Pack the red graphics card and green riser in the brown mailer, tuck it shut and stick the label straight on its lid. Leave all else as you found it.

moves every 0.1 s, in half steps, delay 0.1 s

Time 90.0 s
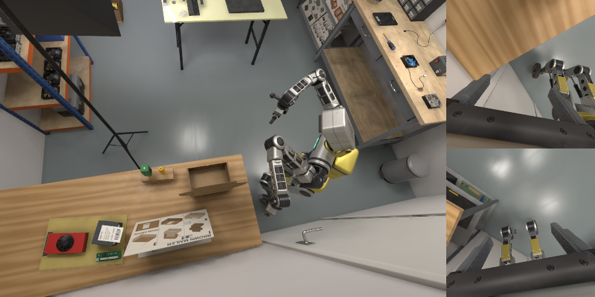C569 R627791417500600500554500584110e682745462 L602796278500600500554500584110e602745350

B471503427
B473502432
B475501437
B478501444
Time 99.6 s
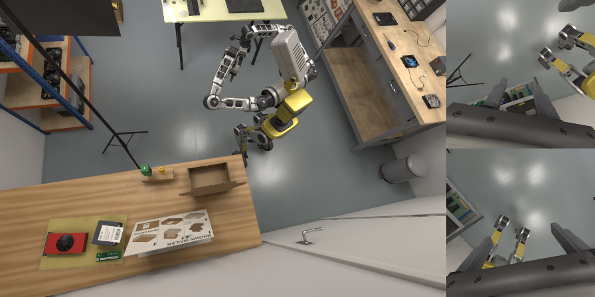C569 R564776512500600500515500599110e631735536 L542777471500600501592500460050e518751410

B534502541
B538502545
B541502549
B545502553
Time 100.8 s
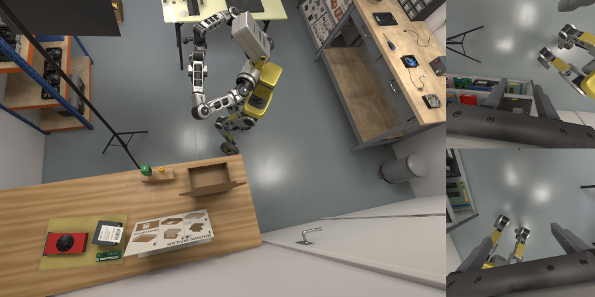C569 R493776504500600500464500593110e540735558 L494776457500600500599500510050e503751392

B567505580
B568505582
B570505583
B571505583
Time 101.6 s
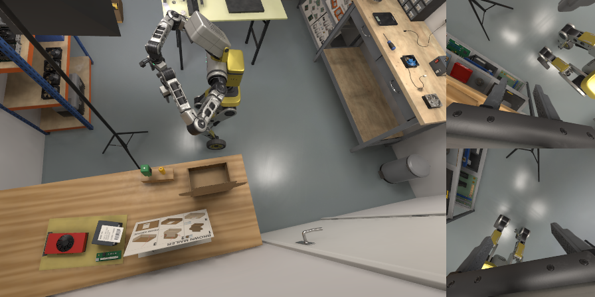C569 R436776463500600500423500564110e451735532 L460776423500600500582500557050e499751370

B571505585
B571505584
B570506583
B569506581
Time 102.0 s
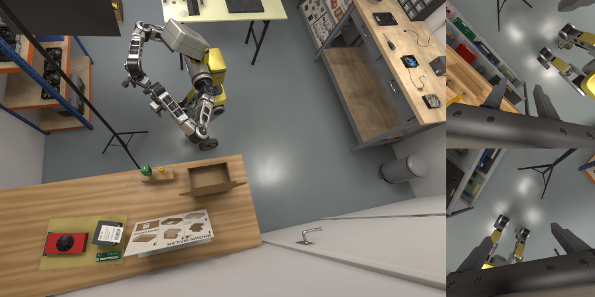C569 R416776432500600500409500542110e413735503 L450776399500600500564500577050e501751359

B567505580
B566504578
B564504576
B562504573
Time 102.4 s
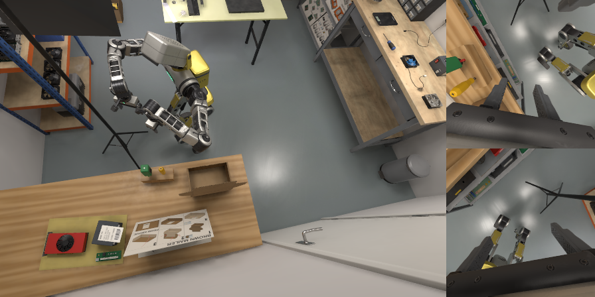C569 R406776399500600500402500518110e385735467 L446776375500600500543500590050e506751349

B560504571
B558504568
B555503565
B552503562
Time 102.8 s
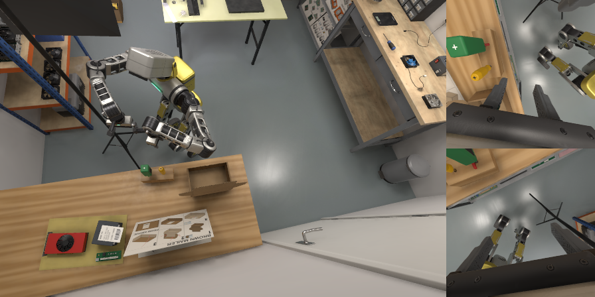C569 R403776368500600500400500496110e368735429 L448776354500600500523500597050e513751341

B549503558
L500500500 B545502554
B542502550
B539502546
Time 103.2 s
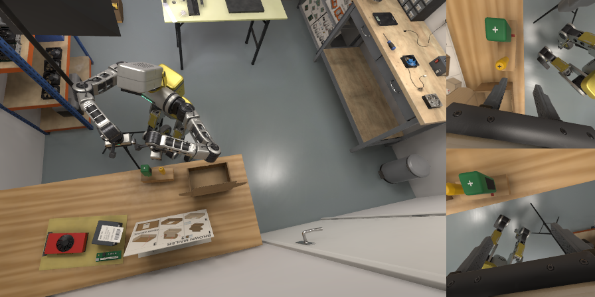C569 R407777342500600500402500478110e361735397 L453776337500600500505500600050e519751336

B535501541
B531501537
L499500503 B527501532
R498498501 B524500528
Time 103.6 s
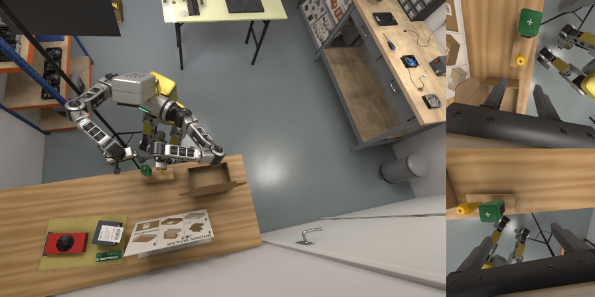C569 R412777325500600500406500466110e360735373 L459776325500600500492500600050e524751333

L500500500 B520500523
R498500501 B515500518
R501500502500502500500 L498500501 B511500513
B507500508
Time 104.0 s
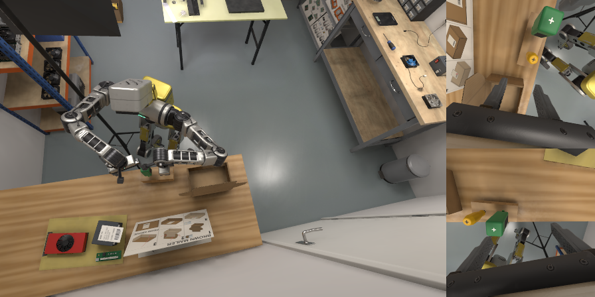C569 R415776315500600500409500459110e360735359 L462777319500600500484500599050e527751331

hold
hold
hold
B500500501
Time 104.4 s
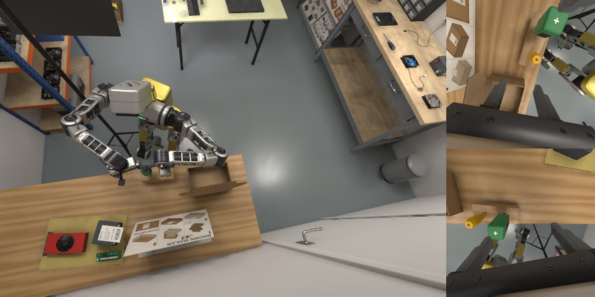C569 R416776314500600500409500458110e360735357 L463777318500600500483500599050e527751331

B501500503
B501500506
B501500508
B501500510
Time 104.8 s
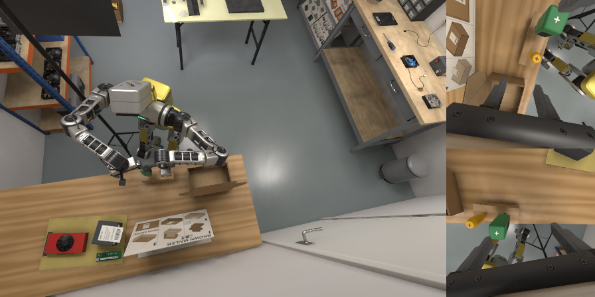C569 R417776314500600500409500458110e361735356 L464777318500600500482500598050e528751332

B501500513
B501500515
B501500516
B501500516
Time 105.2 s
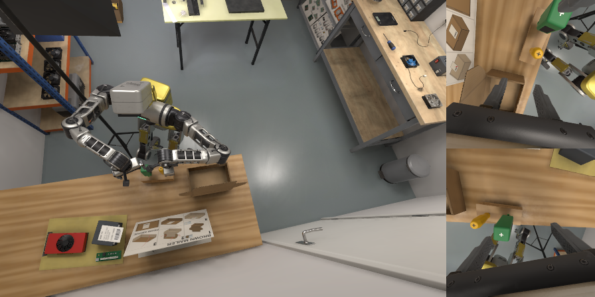C569 R421776313500600500411500454110e363735353 L467777319500600500478500598050e531751335

B501500516
B501500516
B501500515
B500500513
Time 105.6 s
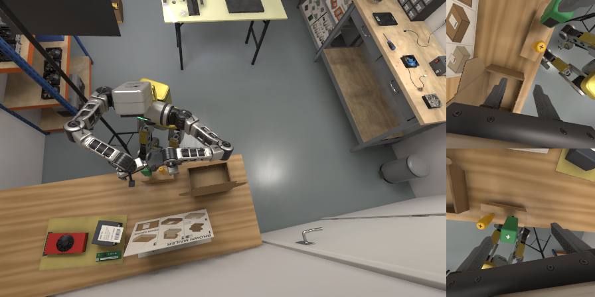C569 R426776312500600500413500450110e366735349 L472777321500600500474500596050e535751340

B500500511
B501500510
B501500507
B500500504
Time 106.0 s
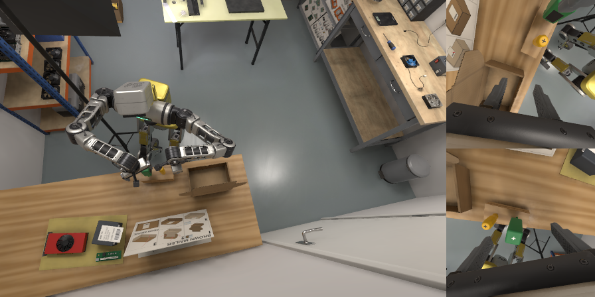C569 R430776312500600500415500447110e368735347 L475777322500600500470500595050e537751344

hold
hold
hold
hold
hold
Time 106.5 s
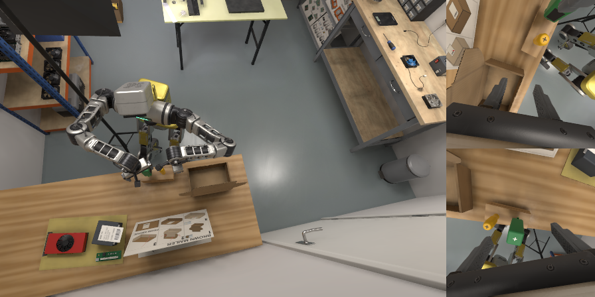C569 R430776312500600500416500446110e369735346 L476777322500600500469500595050e538751344

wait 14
B500500503
B500500510
B500500521
B500500531
R503500501 L503500501 B500500541
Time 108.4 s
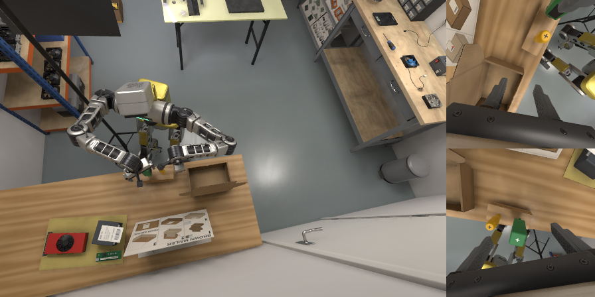C569 R434776312500600500418500443110e371735344 L479777324500600500466500594050e540751348

B500500549
B500500557
B500500564
B500500570
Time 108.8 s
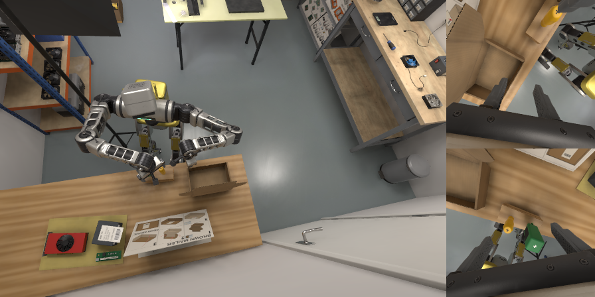C569 R449776314500600500427500432110e382735337 L492777332500600500453500588050e549751365

L501500502 B500500574
B500500576
B500500578
B500500578
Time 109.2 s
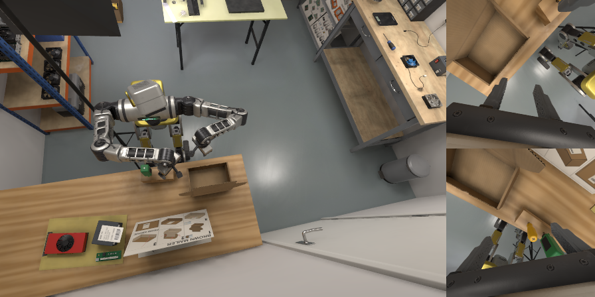C569 R471776320500600500444500417110e400735328 L509777348500600500434500575050e557751393

R501500502 B500500577
B500500574
R500500500 B500500571
B500500566
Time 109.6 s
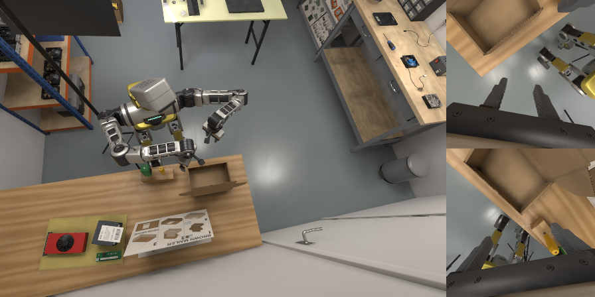C569 R492776333500600500465500406110e422735324 L522777369500600500418500558050e558751424

B500500559
B500500551
R499500498 L499500498 B500500542
B500500533
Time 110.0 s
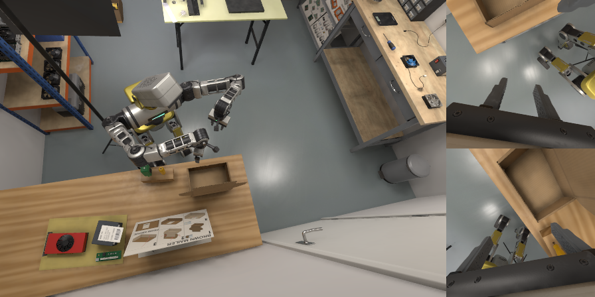C569 R506776346500600500483500402110e439735324 L529777387500600500409500542050e554751447

B500500524
R499500498 B500500514
L499500498 B501500507
R499500498 B504500513
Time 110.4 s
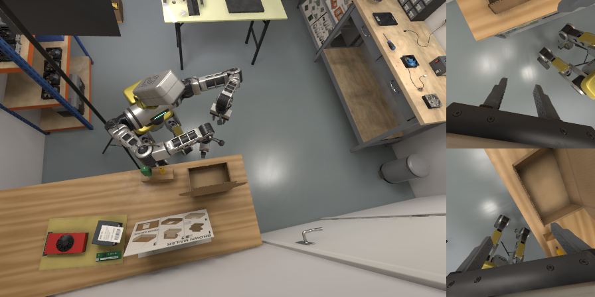C569 R511776352500600500490500400110e445735324 L530777394500600500406500535050e551751457

B508500529
B512501546
R502500503 B516501558
L501500502 B518501564
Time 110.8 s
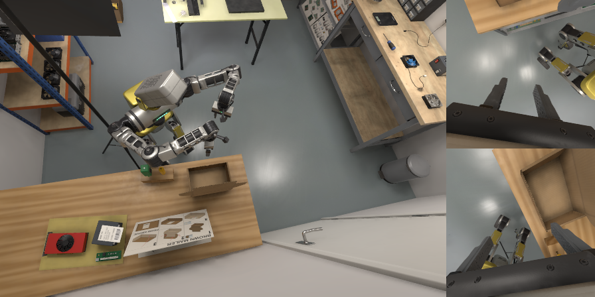C569 R518776356500600500499500400110e455735323 L534777400500600500404500527050e550751464

L501500502 B517501565
R500500500 B516501560
B513500550
B509500535
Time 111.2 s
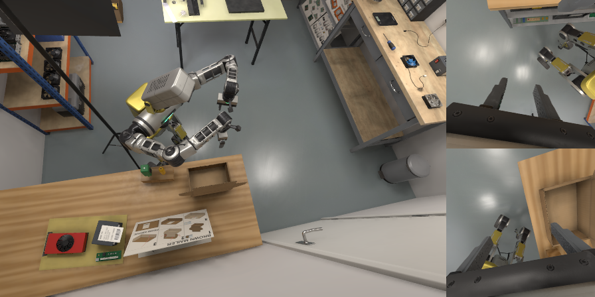C569 R533776369500600500518500402110e477735325 L540777416500600500400500508050e543751481

L499500498 B505500518
R499500498 L499500498
hold
hold
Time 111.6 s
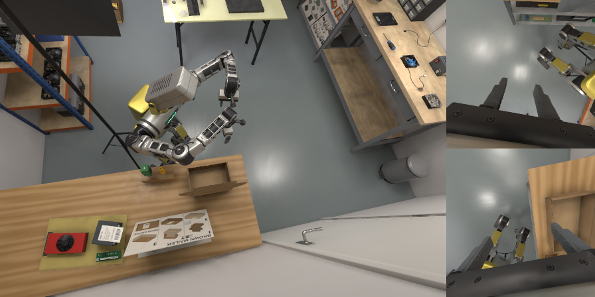C569 R537776374500600500525500403110e485735326 L541777421500600500400500501050e540751487

L500500500
R500500500
hold
hold
R498498497
